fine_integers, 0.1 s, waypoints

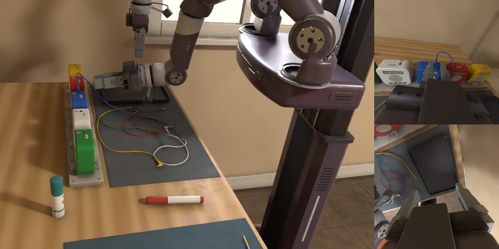R 451 -235 172, 0 0 -100, 0 -100 0, 94. L 572 -17 141, 98 -1 -20, -2 -100 -1, 18. Camera 511 1019 602, -18 -85 -49, -98 14 11
45118,-23542,17235,-31406,1,17,9400,57175,-1704,14069,24258,-249,19869,1780

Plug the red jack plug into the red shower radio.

45173,-23389,17126,-31415,0,18,5400,57139,-1595,14061,24332,-233,19747,1780
